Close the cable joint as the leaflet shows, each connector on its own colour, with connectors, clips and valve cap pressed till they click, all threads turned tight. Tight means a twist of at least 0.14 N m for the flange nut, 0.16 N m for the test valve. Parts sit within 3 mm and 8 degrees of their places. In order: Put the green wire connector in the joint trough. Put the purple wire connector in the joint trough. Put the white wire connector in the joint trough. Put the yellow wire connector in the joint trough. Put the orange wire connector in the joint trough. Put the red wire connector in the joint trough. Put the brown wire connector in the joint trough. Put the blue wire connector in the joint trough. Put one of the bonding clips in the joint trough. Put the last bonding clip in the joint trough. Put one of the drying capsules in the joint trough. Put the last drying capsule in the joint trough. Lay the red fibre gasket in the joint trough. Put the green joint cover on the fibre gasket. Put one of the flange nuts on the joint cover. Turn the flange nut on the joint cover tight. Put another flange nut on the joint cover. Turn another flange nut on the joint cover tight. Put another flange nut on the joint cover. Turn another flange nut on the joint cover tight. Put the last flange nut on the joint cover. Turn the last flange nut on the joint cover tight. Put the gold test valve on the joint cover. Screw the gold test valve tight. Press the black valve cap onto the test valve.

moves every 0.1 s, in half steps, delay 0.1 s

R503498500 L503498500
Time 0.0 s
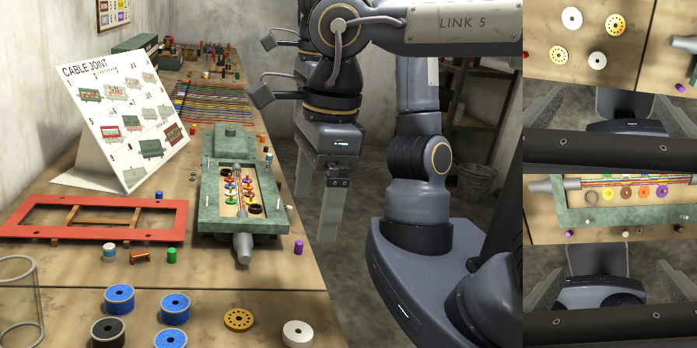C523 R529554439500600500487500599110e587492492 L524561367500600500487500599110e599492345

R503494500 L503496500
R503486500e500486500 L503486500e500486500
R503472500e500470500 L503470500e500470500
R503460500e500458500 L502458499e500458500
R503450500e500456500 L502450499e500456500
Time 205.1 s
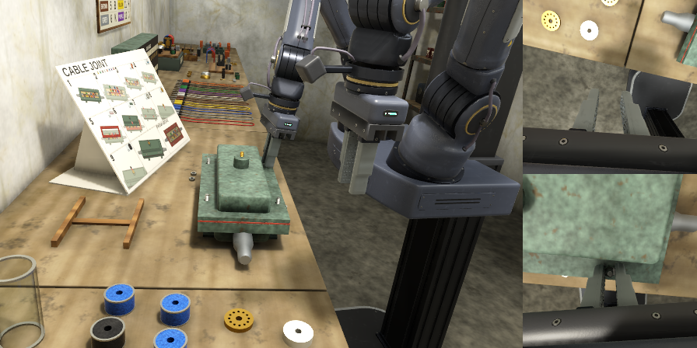C523 R515587475486599499482498598012e534471528 L538554376499600500478500598026e595460416

R501498502484602500500
R501498502486592499500e523490483
R501498502487578500500
R501498502490564501500
R501498502492550499500
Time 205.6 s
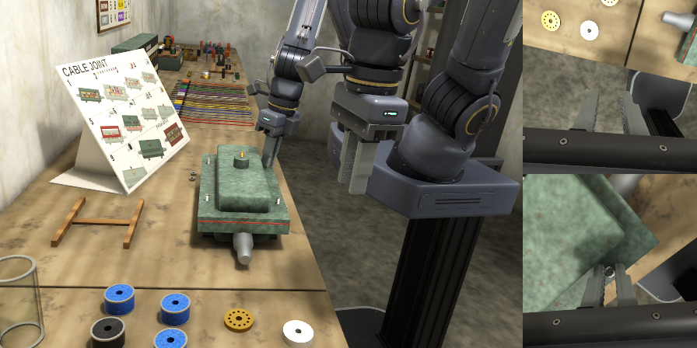C523 R515587475486599499559509580012e541468523 L538554376499600500478500598026e595460416

R501498502494528500500
hold
R501498502498504501500
hold
R501498502498502501510
R503498500498500501506
R504498499498496501500
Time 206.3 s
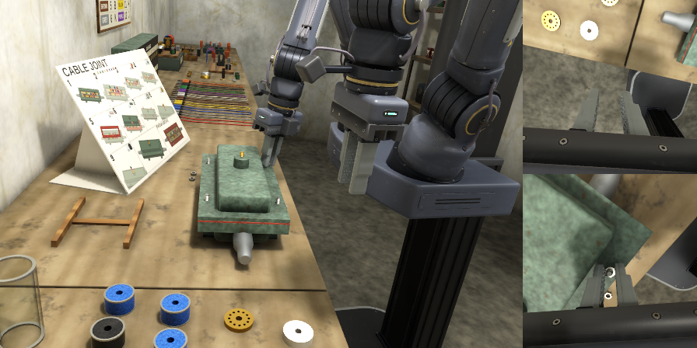C523 R515587475487599499571510570012e543468521 L538554376499600500478500598026e595460416

hold
hold
hold
hold
hold
R501482502
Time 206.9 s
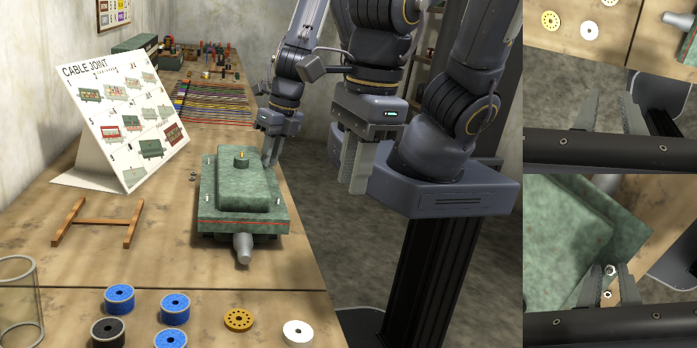C523 R516587475486599499570511571018e543467521 L538554376499600500478500598026e595460416

R500464503
R498452504500496500500
R492450507501488502505
R478456511503470500500
R463468518504452502500
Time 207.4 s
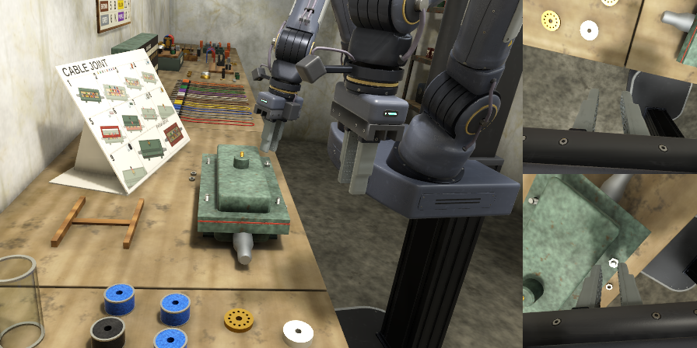C523 R514577475486599498565511575018e545464527 L538554376499600500478500598026e595460416

R448482526504436502500e462510551
R444490527506426500500
R440496528506424500500
R442500528506424500500
R442504528506422500500
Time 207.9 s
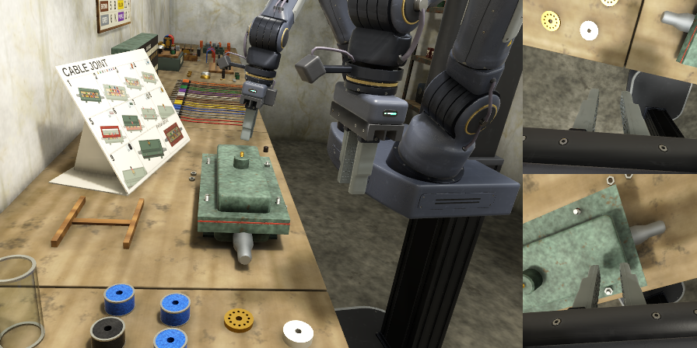C523 R500573481488599494510507599023e536467539 L538554376499600500478500598026e595460416

R442506528507422499500
R442510528509422498500
R442510528509422498500
R445512528507424496500
R444516530507424496500
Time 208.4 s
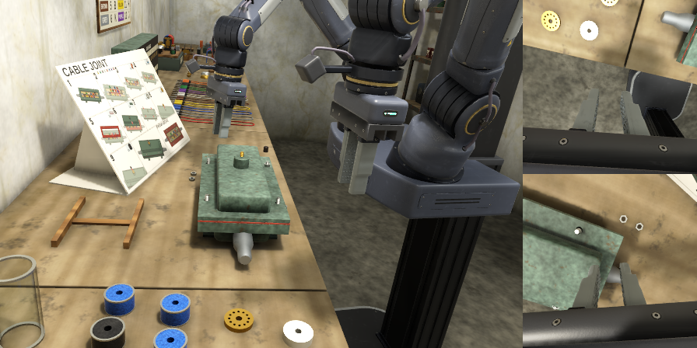C523 R485575488494600494444501583023e525475548 L538554376499600500478500598026e595460416

R447528530507426496500e453556516
R451540526507432496500e454558511
R463550521506448498500
R473556515504462499500
R487550509503478500500
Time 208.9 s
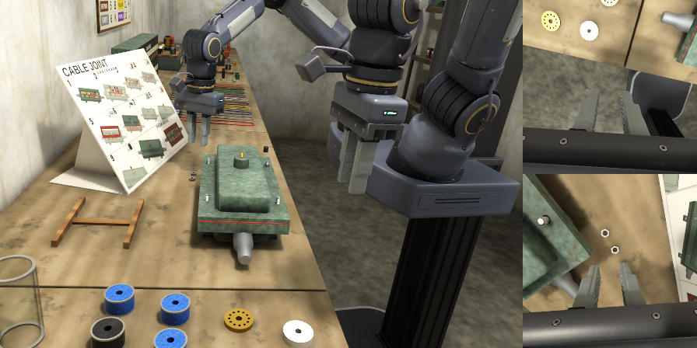C523 R472586494500600499408500538023e513489551 L538554376499600500478500598026e596459416

R494536505
R500516503
R503506503500500500500
hold
R501498502
R501500502
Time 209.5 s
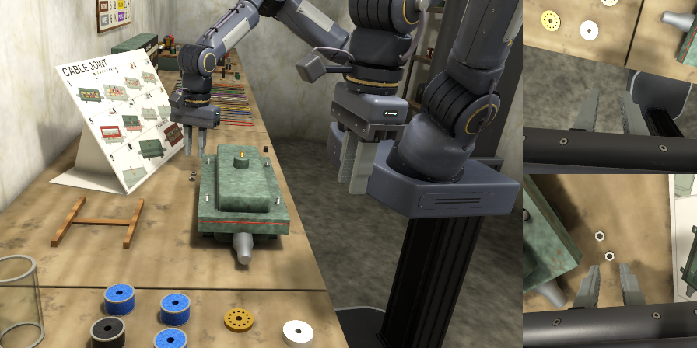C523 R471592495500600500405500532023e510494550 L538554376499600500478500598026e596459416

R503510500
R503520500
R503530500
R503534500
R501536502
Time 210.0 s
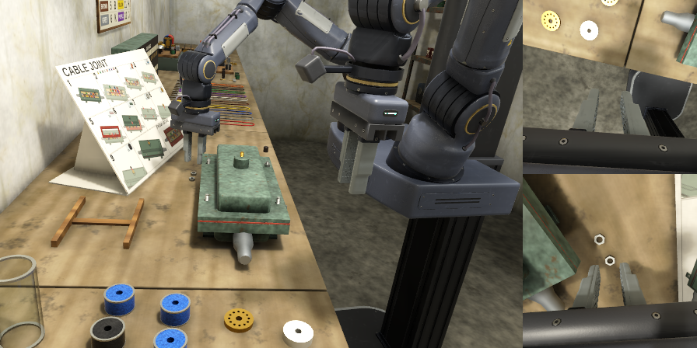C523 R471597495500600500405500532023e509496549 L538554376499600500478500598026e595459416

R501532502
R501526502
R501516502
R501508502
hold
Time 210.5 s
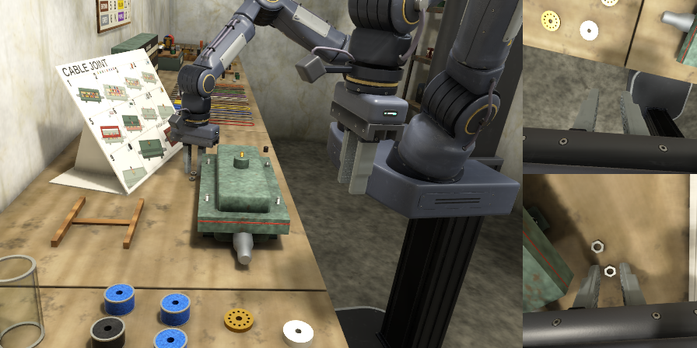C523 R471604495500600500405500532023e507500548 L538554376499600500478500598026e596459416

hold
R501498502500500500484
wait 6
R501498502500500500495
hold
hold
R503482500
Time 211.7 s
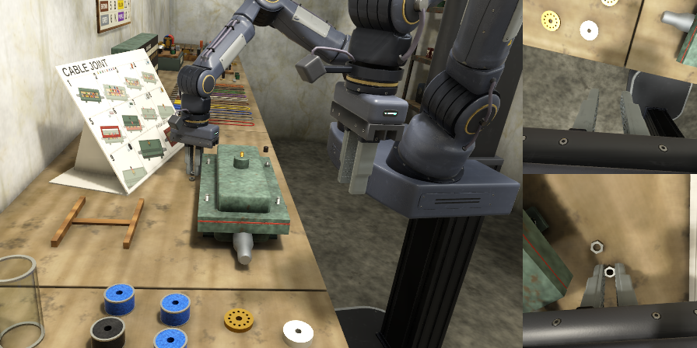C523 R471604495500600500405500532012e507500548 L538554376499600500478500598026e596459416

R503462500
R503436500498492501500
R503418497500480500500
R505412490500460500500e517472517
R510422484500438500500e512484514
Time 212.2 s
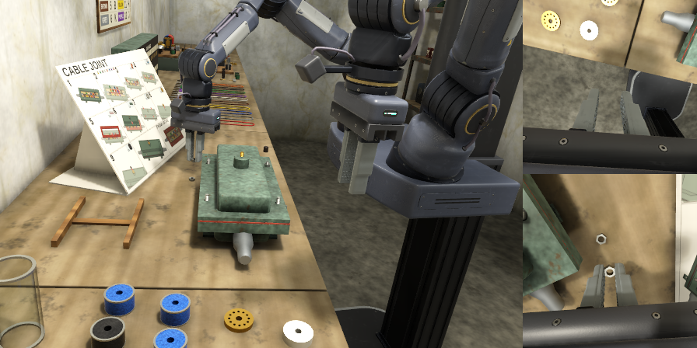C523 R471593494500600500403500526012e510494550 L538554376499600500478500598026e596459416

R512438480500418500500e505494509
R513454475500406500500e498502501
R515470474500400500500e493510498
R515480474500400500500e490514495
R513484473500398500500e489516493
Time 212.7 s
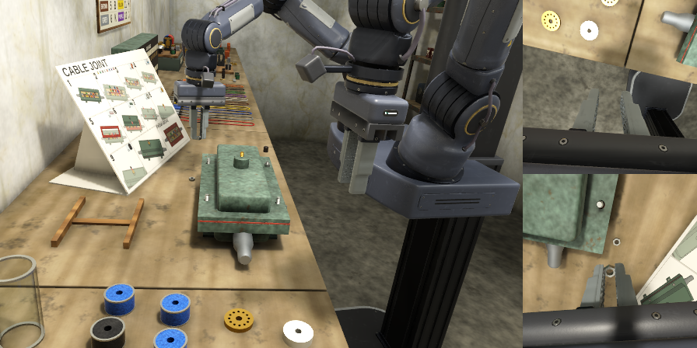C523 R474578488500600500411500454012e511492552 L538554376499600500478500598026e596460416

R515486471500394500500e489518491
R515488471500394500500e489520491
R513488473498396501500
R513490473498396501500
R515492474500398500500
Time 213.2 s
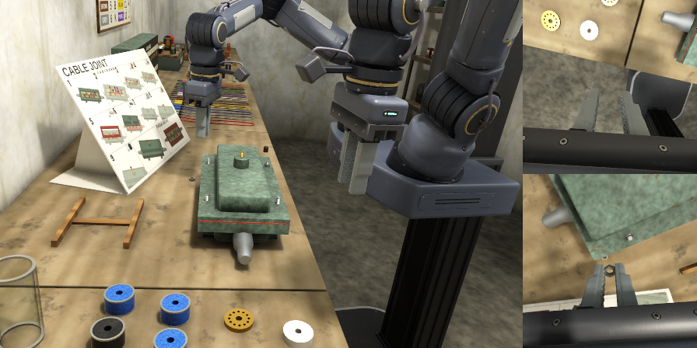C523 R477574481500600500485500401012e509496550 L538554376499600500478500598026e596460416

R515496474500398500500
R513500475500402500500
R512504480500414500500e487528488
R510510484499432498500
R506520492499458498500
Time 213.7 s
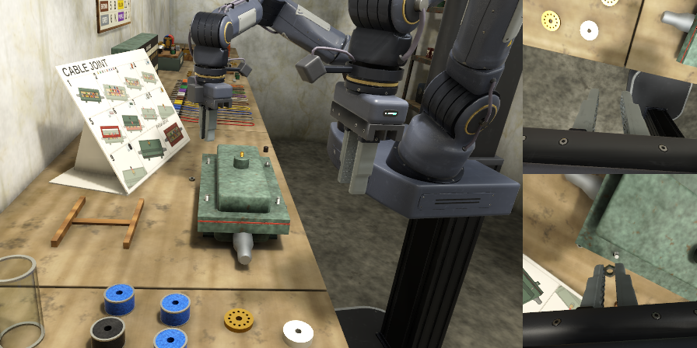C523 R480574474500600501568500426012e507501546 L538554376499600500478500598026e596460416

R503522497500480500500
R503516500
hold
hold
hold
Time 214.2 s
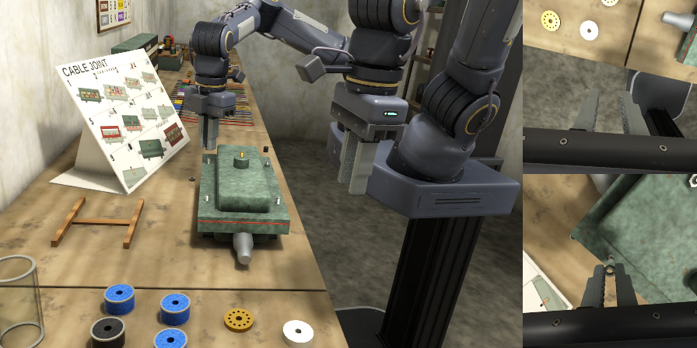C523 R481578472500600500581500442012e505505545 L538554376499600500478500598026e596459416

R503506503498492501500
R504514505498486501500
R505520503500484500500
R507522502500488500500
R506518500500492500500
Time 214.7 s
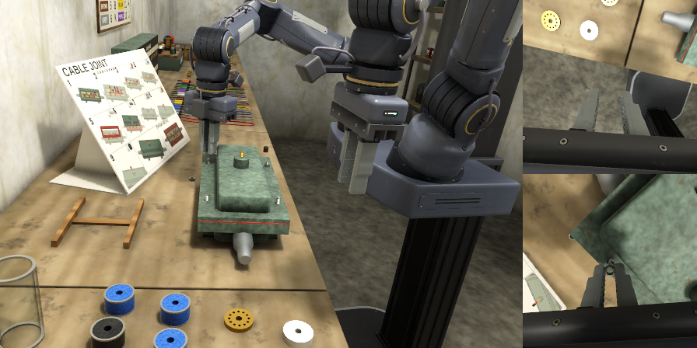C523 R481581472500600500586500449012e505506546 L538554376499600500478500598026e596460416

R503512503
R501508502
R503508503
R503508503
R501506502
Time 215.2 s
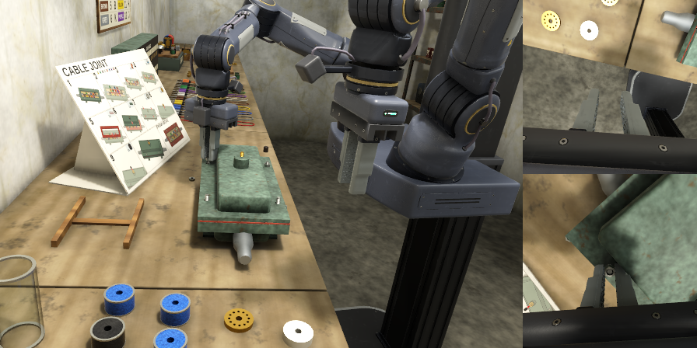C523 R482585472500600500587500451012e504508545 L538554376499600500478500598026e596459416

R501504502
hold
hold
R503500503500548500500
R501500502500596500500e505488493
R501500502500618500500
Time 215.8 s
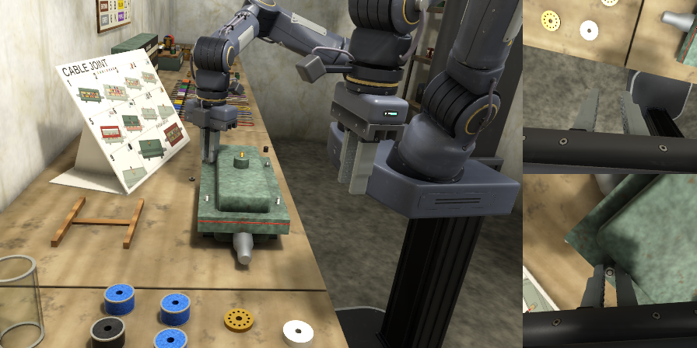C523 R482586472500600500581500441012e504507545 L538554376499600500478500598026e595460416

R501500502500620500507
R503500503500620500500
R503500503500618500500e508484491
R503500503502618499500
R503500503502620496500
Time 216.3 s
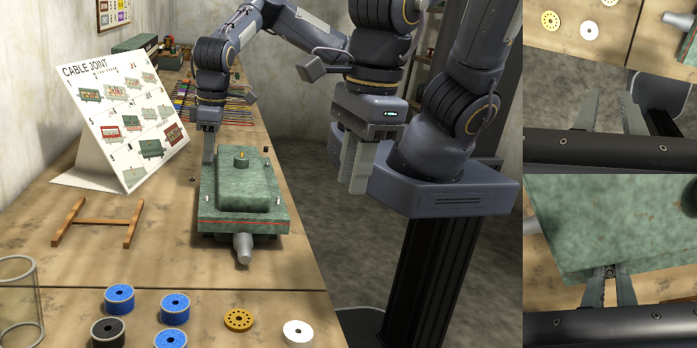C523 R482586472500600500486500401012e507502543 L538554376499600500478500598026e595460416

R503500503503620495500
R503500503505618493500
R503500503506620492500e506494482
R503500503508618493500
R503500503509618495500
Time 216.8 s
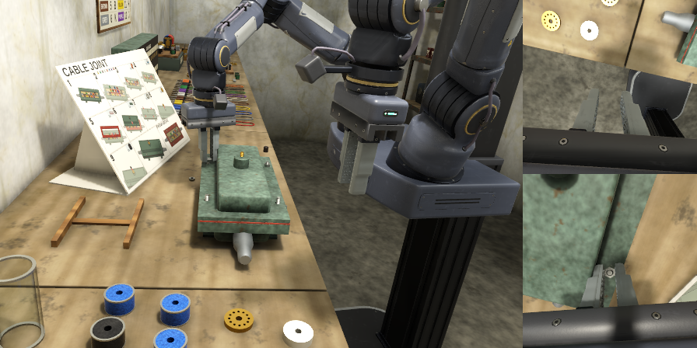C523 R482586472505600500406505466012e509498539 L538554376499600500478500598026e596460416

R503500503510618494500
R503500503510618494500
R503500503513618494500e506496479
R503500503515618495500
R503500503515618495500
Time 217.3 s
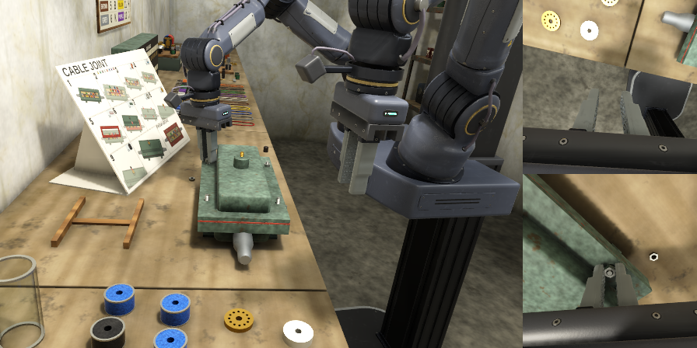C523 R482586472511599501426508567012e512494533 L538554376499600500478500598026e596460416

R503500503516616497500
R503500503517620498500
R503500503517618501500
R503500503517618501500e516488479
R503500503517618501500
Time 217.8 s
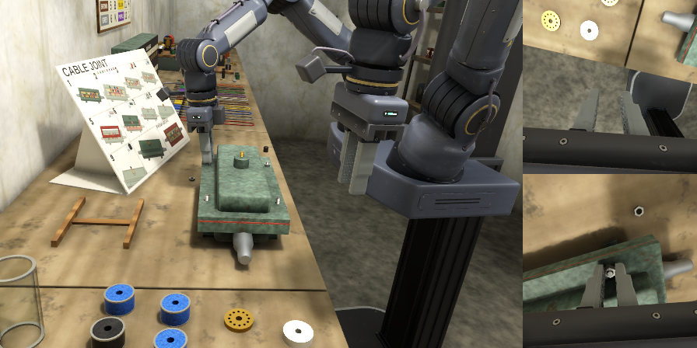C523 R482586472514599501523496597012e516491527 L538554376499600500478500598026e596460416

R503500503517618501500
R503500503517618501500
R503500503518618500500
R503500503518616500500e515496471
R501500502517620501500
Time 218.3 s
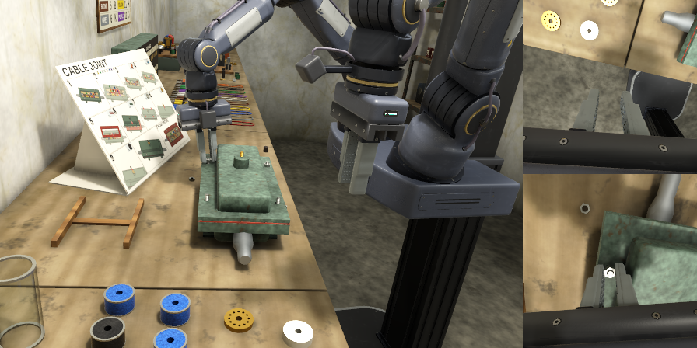C523 R482586472514599501596486525013e521487520 L538554376499600500478500598026e596460416

R501500502517618501500
R501500502517608501510
R498500501511570501505e518502469
hold
hold
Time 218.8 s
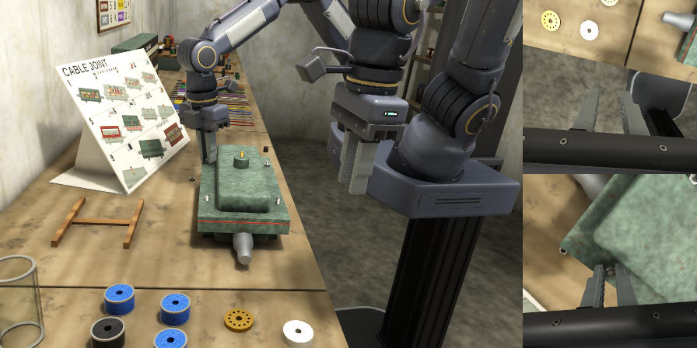C523 R482586472514599502576490435012e526486512 L538554376499600500478500598026e595459416

R502500499
R502498499498500501500
R501498502
hold
hold
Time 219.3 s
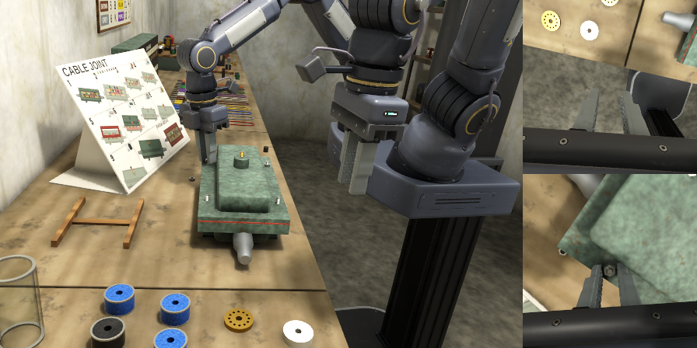C523 R481586472514599501574490434017e526486512 L538554376499600500478500598026e596459416

hold
R500490500497476500500
R499482498493448498500
R498484504489420499500
R499492508486398499500
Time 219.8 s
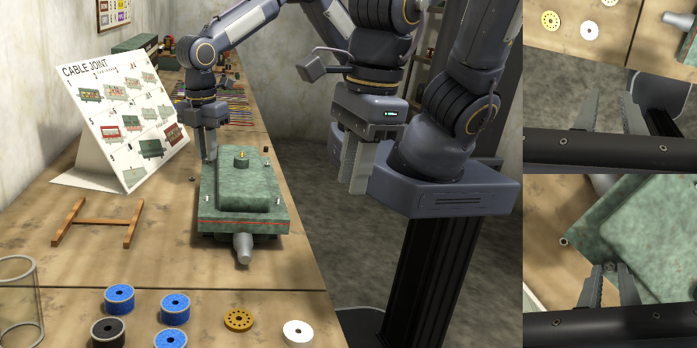C523 R481584471514599501588488455017e526486513 L538554376499600500478500598026e596459416

R501496507483388499500
R500498503483386499500
R501500502483386499500
R501500502483382499500
R503498503483382499500
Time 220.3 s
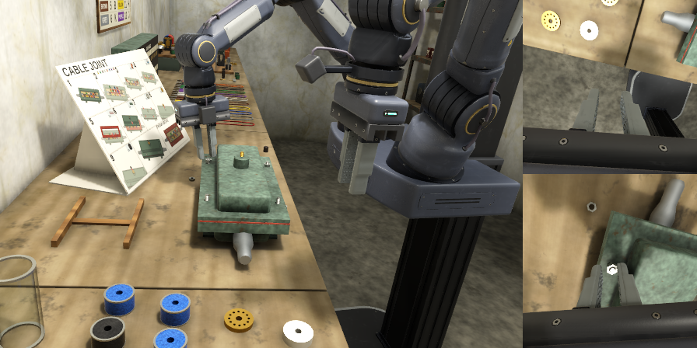C523 R481584472514599501584488552017e521487520 L538554376499600500478500598026e596459416

R503498503483384499500
R503498503483386499500
R501500502483384499500
R501498502484386500500
R501498502484382500500e478522524
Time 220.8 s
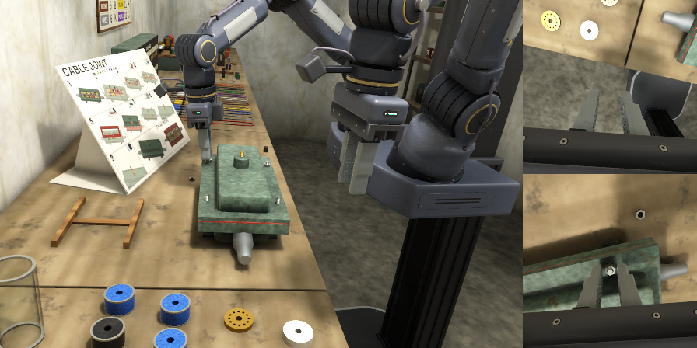C523 R481584472514599501496500600017e516490527 L538554376499600500478500598026e596459416

R503498503483382499500
R503500503485382497500
R503500503483384499500
R501500502483384499500
R501498502483384499500
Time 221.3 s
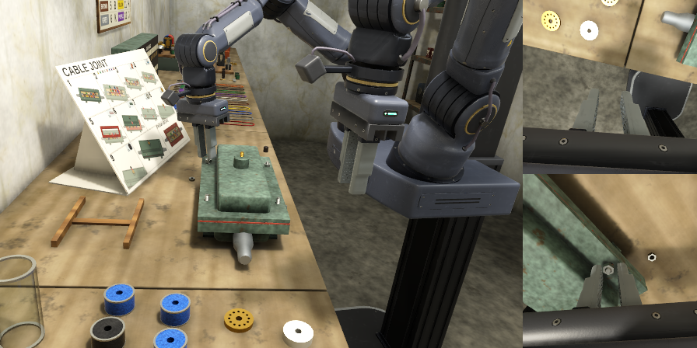C523 R481584472514599501411512545017e512495532 L538554376499600500478500598026e596460416

R501498502483384499500
R503500503483386499500
R503500503484386500500e485526516
R501498502484386500500
R501498502483384499500
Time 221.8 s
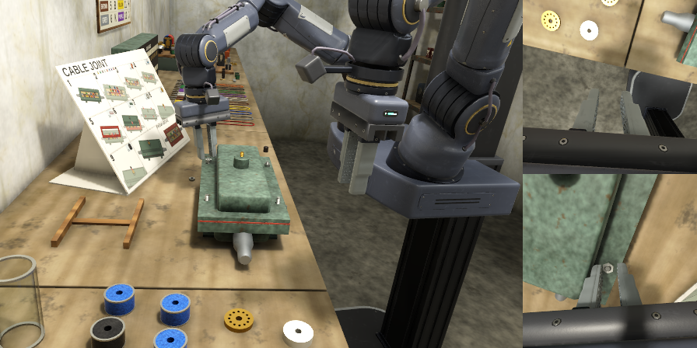C523 R481584472514599501418512444017e508500537 L538554376499600500478500598026e596460416

R501498502483382499500
R503500503483384499500
R501500502483386499500
R501500502484386500500e488528510
R502498499484386500500
